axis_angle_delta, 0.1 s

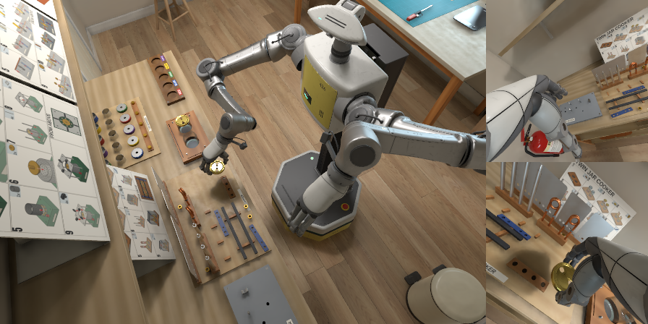R 570 -2 944, 0 0 -100, 100 10 0, 60, tips 12 13 134, 26 88 135, 7 90 135, -12 47 60. L 425 441 1285, 0 -1 -100, -96 -27 1, 104, tips 9 10 133, 25 -112 135, 6 -113 135, -11 -113 131. Base. Camera 652 682 2061, -14 -50 -85, -91 40 -8

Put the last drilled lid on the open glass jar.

right position: 1.2 -4.8 1.8; rotation: -0.01 0.01 1.00 5.5; gripper: 4.5; thumb: 0.1 1.8 -0.2; index: -0.1 -0.9 -0.1; middle: 0.0 -0.9 -0.1; ring: 0.0 -0.1 0.0
left position: 0.0 0.0 0.0; rotation: 0.99 0.06 0.10 0.1; thumb: 0.0 -0.1 0.0; index: 0.0 0.0 0.0; middle: 0.0 0.0 0.0; ring: 0.0 0.0 0.0
base: 0.0 0.0 0.0
